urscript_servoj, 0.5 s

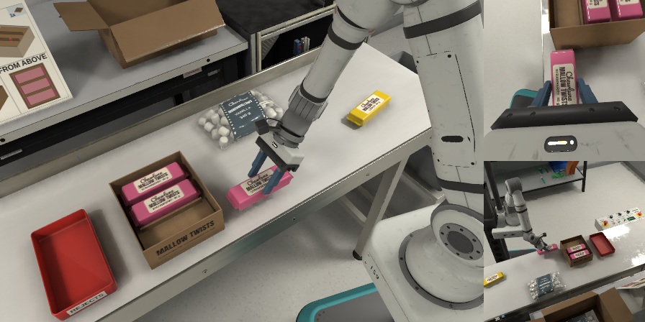R joints 69 29 131 -112 -38 -146, 322 -325 80, 55 16 -82, 27 -96 -1, 52. Torso joints 484. Base. Camera 485 198 784, -15 -64 -75, -96 28 -5
servoj([1.2029, 0.5041, 2.2931, -1.9586, -0.6645, -2.5506])
rq_move(136)
set_torso([0.484])
set_base([0.000, 0.000, 0.0000])

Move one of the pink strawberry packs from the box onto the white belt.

servoj([1.2033, 0.5713, 2.2895, -1.8802, -0.6431, -2.6495])
rq_move(144)
set_base([0.000, 0.000, 0.0001])
